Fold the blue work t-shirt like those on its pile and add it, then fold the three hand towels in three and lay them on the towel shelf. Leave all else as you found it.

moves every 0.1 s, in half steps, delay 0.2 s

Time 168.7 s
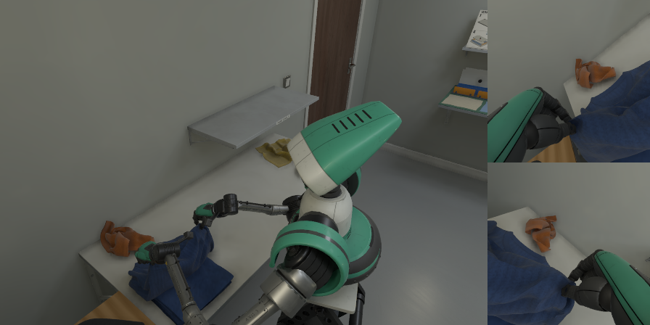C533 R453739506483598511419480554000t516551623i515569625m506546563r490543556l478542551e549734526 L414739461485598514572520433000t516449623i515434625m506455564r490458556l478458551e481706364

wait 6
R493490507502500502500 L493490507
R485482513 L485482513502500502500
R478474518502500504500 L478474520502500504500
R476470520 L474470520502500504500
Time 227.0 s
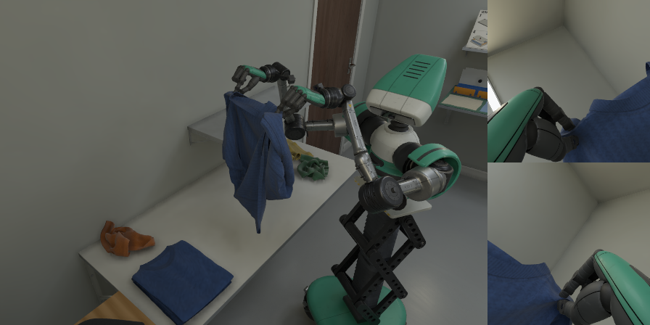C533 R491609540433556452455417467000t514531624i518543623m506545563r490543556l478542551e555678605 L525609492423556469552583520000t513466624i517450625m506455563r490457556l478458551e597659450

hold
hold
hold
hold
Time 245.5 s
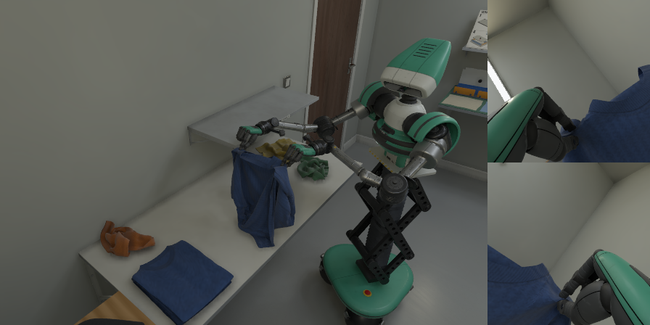C533 R493696590442562447454422458000t514531624i518543623m506545563r490543556l478542551e604710663 L539696552432562460553579531000t513466624i517450625m506455563r490457556l478458551e639701513

R527552528504500496500 L526552526503500494500
R527552530504500496500 L527552528
R527554530504500496500 L527554530502500496500
R527552532504500496500 L527554532503502494500
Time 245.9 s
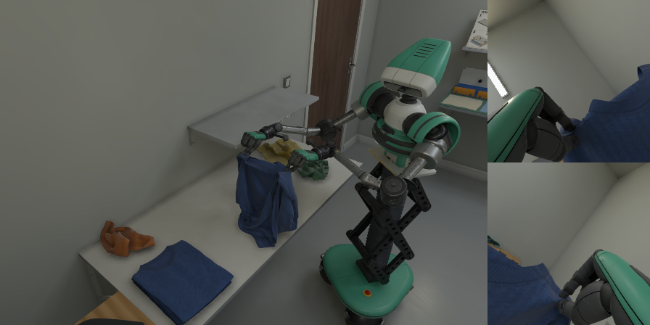C533 R498705594443564449453423456000t514531624i518543623m506545563r490543556l478542551e608715667 L543705557434565462556576533000t513466624i517450625m506455563r490457556l478458551e640704514

R529554534504500496500 L529554534503502494500
R529556536504500496500 L529554534504502496500e505520516
R529556536504500496500 L531556535502502496500e505520516
R531556535504500496500 L531556535501502494500e508522519
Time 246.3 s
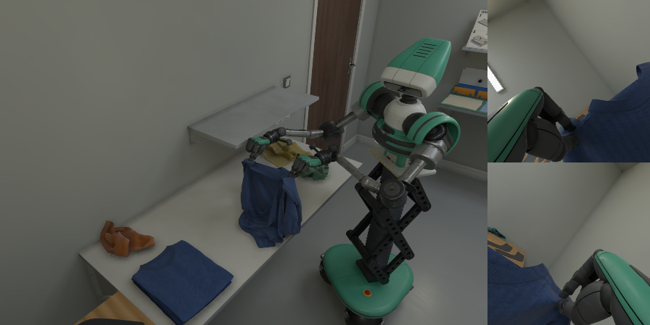C533 R504717601445567450450426455000t514531624i518544623m506545563r490543556l478542551e614721674 L549717563436568463559574534000t513466624i517450625m506455563r490457556l478458551e642710517

R531558537506500495500 L531558537503502494500e508526521
R531556537506500495500 L531556537503502494500e508524521
R531558537504500496500 L534558539503502494500e508526523
R531556537504500496500 L533556537503502494500e510524525
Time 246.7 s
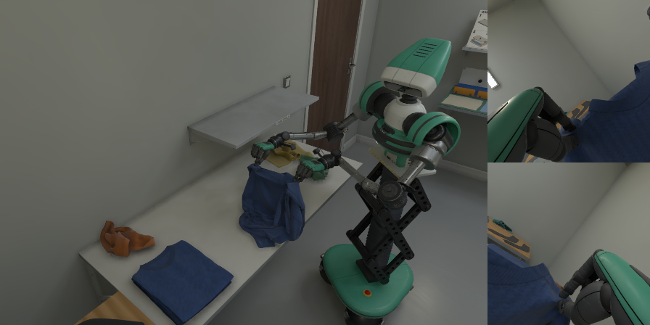C533 R511731610447571453448429452000t514531624i518544623m506545563r490543556l478542551e623726683 L556731572438571466562570534000t513466624i517450625m506455563r490457556l478458551e644716522

R531556537505498493500 L531556537503502494500e510524525
R531554537505498493500 L529554538503502494500e508522527
R526554540505500492500 L526554542505500492500e507522532
R520554544507500491500 L522552542505500490500e503520536
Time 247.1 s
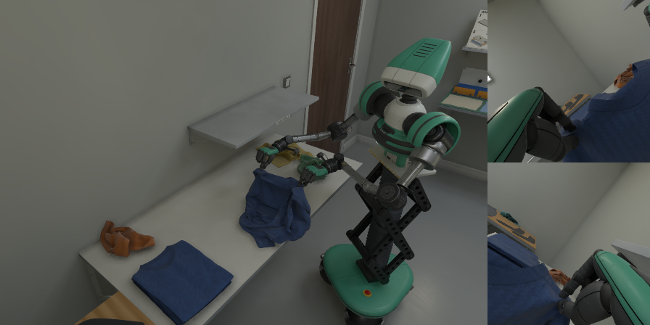C533 R516741617450574455446432450000t514531624i518544623m506545563r490543556l478542551e628727688 L562741579441574468565567535000t513466624i517450625m506455563r490457556l478458551e645720526

R514552547509500491500 L516552547505500490500
R512552549509500491500 L510550549505500490500
R509548551509500489500 L507548552507500489500
R507546552507500489500 L507546552507500489500
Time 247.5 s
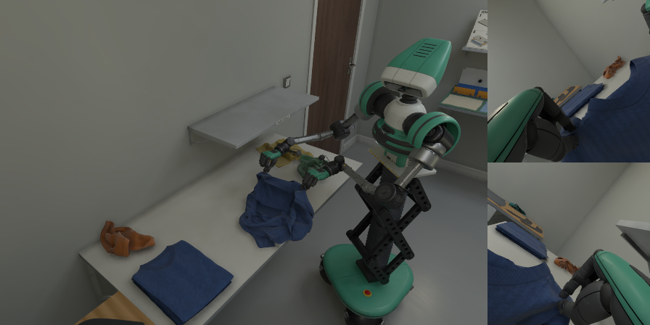C533 R521754627455579459441439447000t514531624i518544623m506545563r490543556l478542551e634728694 L567754589446579471570561537000t513466624i517450625m506455563r490457556l478458551e646725536

R505546552507500491500 L507546552507500489500
R506546550507500491500 L506544550505502490500
R508542547509500491500 L506542548505502490500
R508540545509500491500 L508540545505500490500e498502542
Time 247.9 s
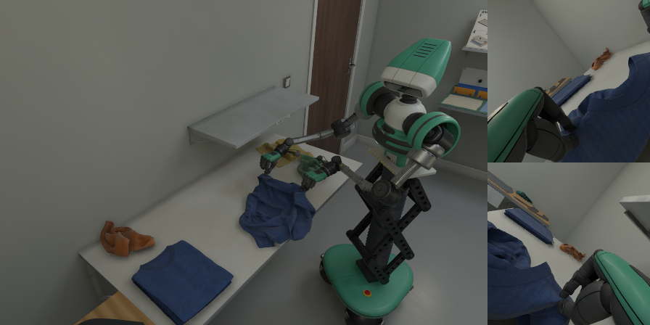C533 R523763636460584463438445444000t514531624i518544623m506545563r490543556l478542551e635727696 L568763599452584474574555540000t513466624i517450625m506455563r490457556l478458551e647727544

R508538543509500491500 L510538543507500489500e498500540
R510536541507500491500 L510536541507500489500e495496537
R510534539507500491500 L510532539505500490500e497496536
R509532537507500493500 L507530537505500492500
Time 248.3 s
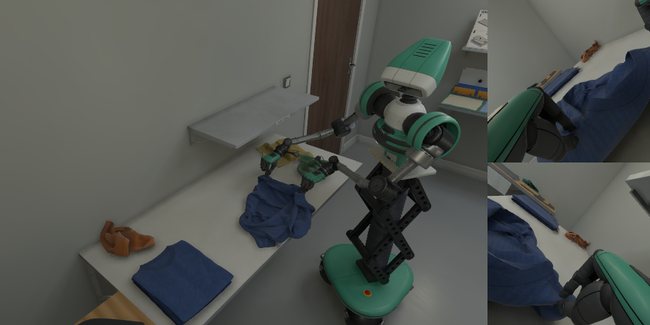C533 R525772646465588468435453441000t514531624i518544623m506545563r490543556l478542551e635726698 L570772608458588478578547542000t513466624i517451625m506455563r490457556l478458551e647728553

R507528536507500493500 L507530536505500492500
R507526534505500493500 L507526534505500492500
R507522530505500493500 L507522532503500494500
R506522528505500493500 L506522528503502494500
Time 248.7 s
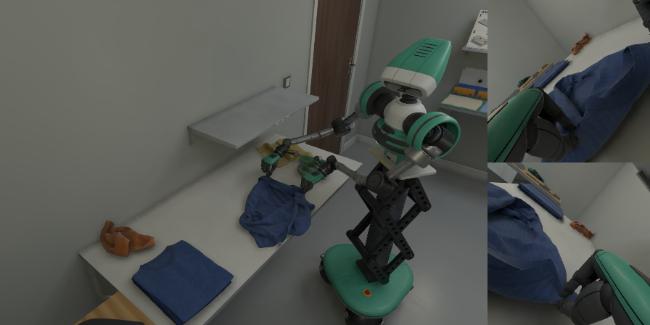C533 R527779654470591473432459438000t514531624i518544623m506545563r490543556l478542551e636725699 L572779616464591481580540543000t513466624i517451625m506455563r490457556l478458551e647728561

R506520526506500495500 L506520526503502494500e498494522
R504516522504500496500 L506516520504500496500e493492517
R503508512 L503508510502500498500
hold
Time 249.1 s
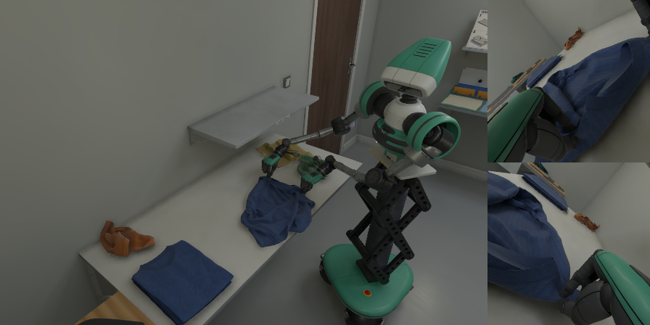C533 R528784660474593476431464437000t514531624i518544623m506545563r490543556l478542551e635725699 L573784623469594483583535544000t513466624i517451625m506455563r490457556l478458551e647727568

L500498500
hold
hold
hold
hold
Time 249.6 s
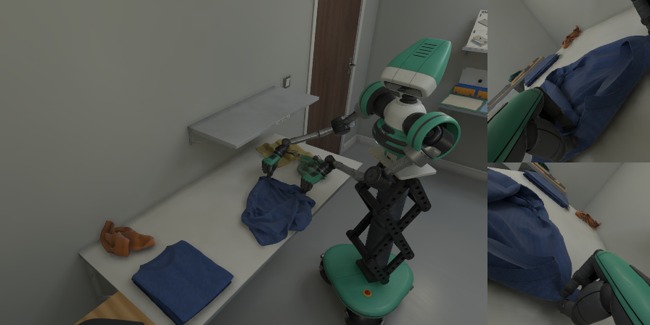C533 R528785662475594477430466437000t514531624i518544623m506545563r490543556l478542551e635725700 L574785624470594484583534544000t513466624i517451625m506455563r490457556l478458551e647727569

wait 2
Rt503516495i502490495m500500501r500500501l500500501 Lt504485495i503513494m500500502r500501501l500500501
Rt502502498i499510501m500499506r500498506l500499503 Lt503500499i500494500m500501506r500502504l500501503e494494501
Rt501490500i497528503m500499509r500498505l500499505 Lt502512500i497478501m500502508r500502508l500501505
Rt502487501i498529502m500501507r500498508l501498507 Lt501517500i492475500m500500506r500501505l501502507
Ri498523500m500501504 Lt501515500i495479499m500500506
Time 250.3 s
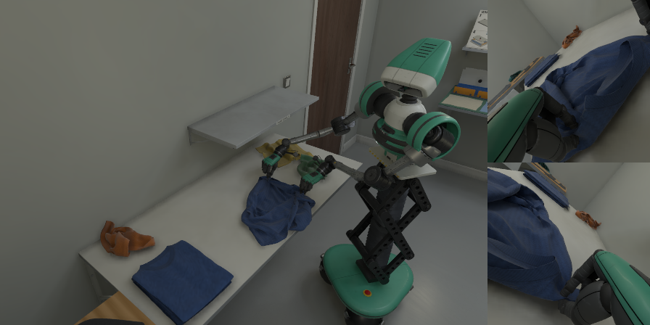C533 R528785662475594477430466437000t514532623i517549624m506544567r490541559l478541553e635725700 L574785624470594484583534544000t514465624i521447625m506456567r490459558l478459553e646726569

R500498500t500494500i499508499m500500502r500500504l501499503 Lt500507500i498492499r500500502l501501503
hold
Rl500500501 Lr500500502l500500501
Rm500499501 Lt500499500i500501500r500500502
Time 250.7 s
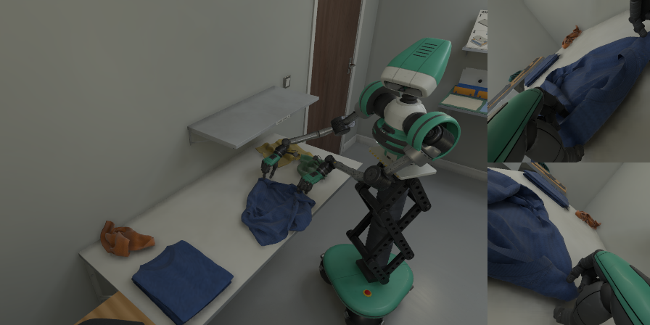C533 R528785662475594477430466437026t515519625i515575625m506544573r490540565l479539559e635724700 L574785624470594484583534544026t515481624i515425625m506457574r490459563l479461559e646726569

hold
L502498502r500501501
R502500502
R502498502
hold
L500498502
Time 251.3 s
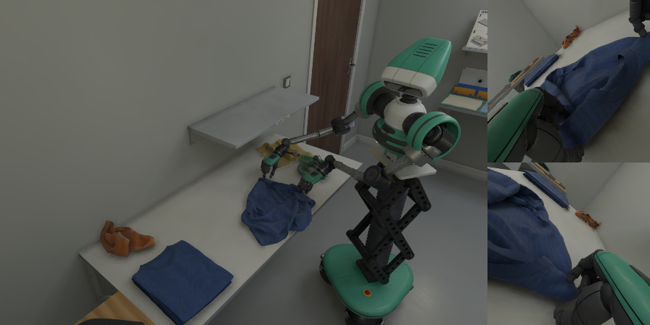C533 R528785662475594477430466437025t515519624i515575625m506543574r490540566l478539560e635724700 L574785624470594484583534544025t515481624i515426625m506457574r490460566l479461560e646726569

R502498502
L502498502
hold
L502498500
